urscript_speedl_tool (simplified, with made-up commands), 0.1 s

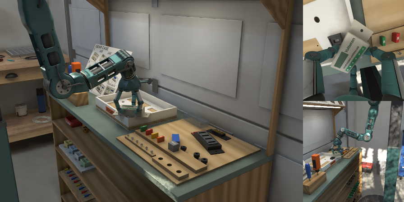R -94 461 1240, 1 100 1, -21 1 -98, 65, tips 0 -49 152, 32 18 151, -32 18 151. Base. Camera 1389, 0 32 95, 100 1 0

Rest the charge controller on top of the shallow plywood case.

speedl(in_tool([0.000, 0.000, 0.000, 0.00, 0.00, 0.00]), a=5)
rq_move(136)
set_thumb([0.000, -0.014, 0.003])
set_index([0.012, 0.006, 0.002])
set_middle([-0.012, 0.006, 0.001])
set_base([0.000, 0.000, 0.00])
